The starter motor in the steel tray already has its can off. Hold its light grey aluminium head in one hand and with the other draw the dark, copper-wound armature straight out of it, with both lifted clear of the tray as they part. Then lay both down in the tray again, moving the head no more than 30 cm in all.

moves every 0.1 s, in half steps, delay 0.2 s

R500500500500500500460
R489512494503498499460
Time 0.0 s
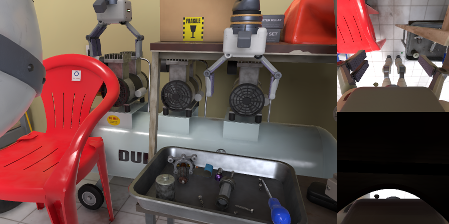C517 R537532392500600500596500473120e492426380 L460514434500600500596500473120e407426405

R475532487509494499460
R463544489514490496500
R462548499517488495460
R463546508517486495460e566490481
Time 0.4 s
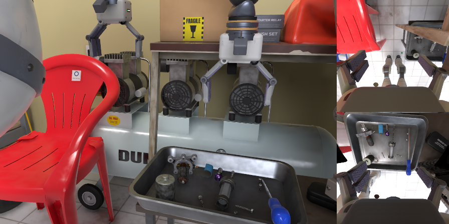C517 R534536390501600504597500475109e493425379 L460514434500600500596500473120e407426405

R460546511516486497500e551508495
R453554513516486497500e482542532
R452562523518484496500e427572557
R449570535519484494500e409592559
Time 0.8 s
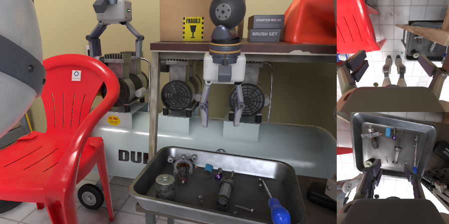C517 R526546392503599515599500484058e504424376 L460514434500600500596500473120e407426405

R447576541519486494500e433590544
R444580544514490496500e455584533
R449580542
R456574540504498499500e474570519
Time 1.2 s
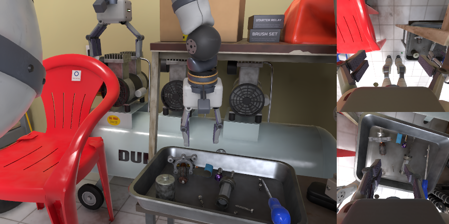C517 R516561398505596526600497493058e490440387 L460514434500600500596500473120e407426405

R465568534e490564511
R475556527
R488542523502498501500
R493528513
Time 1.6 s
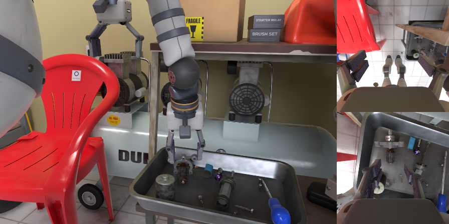C517 R508575405505596528600497494058e486454390 L460514434500600500596500473120e407426405

R497514508
hold
hold
R501510503497498509500
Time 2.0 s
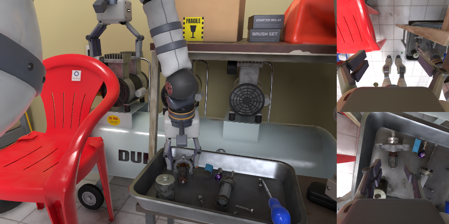C517 R506580407504596528600497495058e485460391 L460514434500600500596500473120e407426405

R502518505491496520500
R502528507486492529500
R499532508487490531500
R502538513491492526500
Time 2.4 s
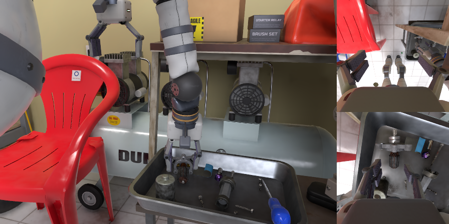C517 R506583408496597524600505497058e493461391 L460514434500600500596500473120e407426405

R510538519493496519500e678590404
R517530519e613578421
R512522508501500504460
R502516505502500501460
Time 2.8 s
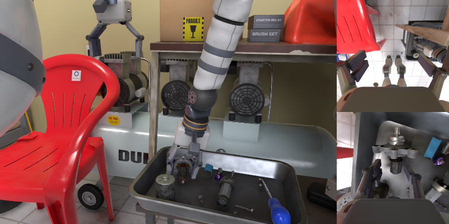C517 R507591410480596517598521500058e529471379 L460514434500600500596500473120e407426405

R499510504502500501460
hold
R497500501500500500460
R498500499500500500490
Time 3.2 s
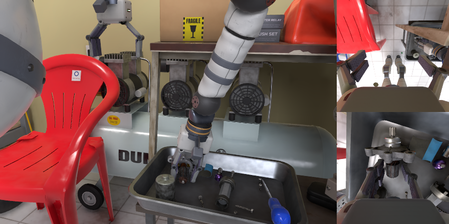C517 R508593411479596517598521501034e535478374 L461514434500600500596500473120e407426405

R498500499499500502490
R500500500500500500490
hold
R500500500500500500500
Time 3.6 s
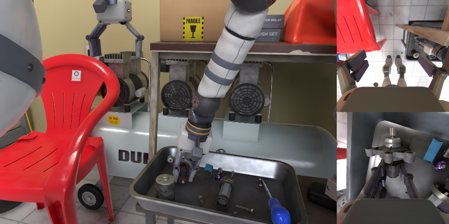C517 R507593411478596517598522501031e535478374 L460514434500600500596500473120e407426405

hold
hold
R499486497500498500500 L507514492500500494460
R498472493501494498500 L515530482498502487460
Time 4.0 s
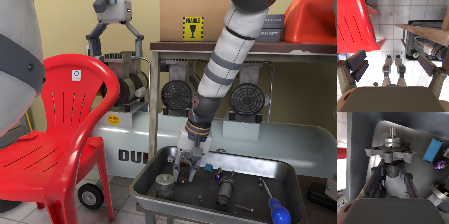C517 R508593411479596517598522501031e535478374 L460514434500600500596500473120e407426405

R498464493503486497500 L517544476498502476460
R500466489505478498500 L516550478499502468500
R501472490506472496500 L514552479498504463460
R504476489506470494500 L514552479499504461473
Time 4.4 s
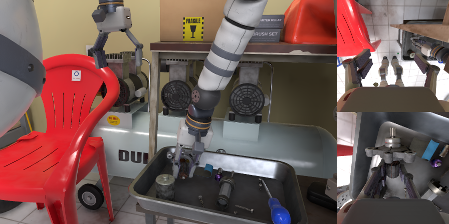C517 R507588410479596517598520507031e534473375 L463520431511599499595489472093e406427406

R501480492506468494500 L511550481497504461500
R503482492508468494500 L511550481497504461500
R505484493508470494500 L512548483497504461500
R504484495508470494500 L512548483499504460500
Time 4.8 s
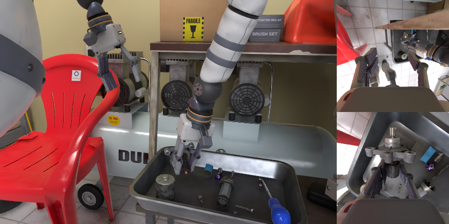C517 R508584408479596517595516529031e536468374 L466531427536593497588465470071e398432411

R502484494507470492500 L510548484498504459500
R502486494508470490500e490478509 L510548484497504461500
R500486494508470488500e503488497 L510548484497504461500
R502486494509472486500e519496483 L512546483497504461500
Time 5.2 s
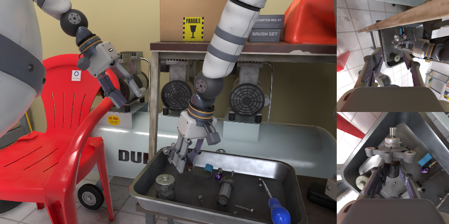C517 R509581407480596518587509549031e536465374 L468540423560580494575442468054e388444418

R503484497511472487500e525500477 L514546484498502459500
R501484498509472486500 L512546485498502459500
R499484497510474484500 L509548486499502460500
R499484497510476482500 L507546492499502461500
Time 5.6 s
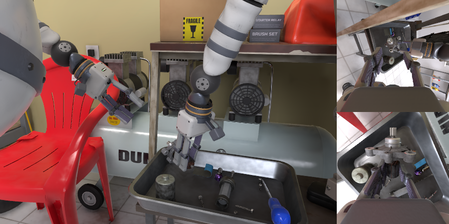C517 R509578406485597521576498565031e538463372 L472549420579561491556424468054e374470421

R499484497510474482500 L507548492499502461500
R498482499509474482500 L508548490499502461500
R496482499507478481500 L508548488499502461500
R497484497507480481500 L513546488499502461500
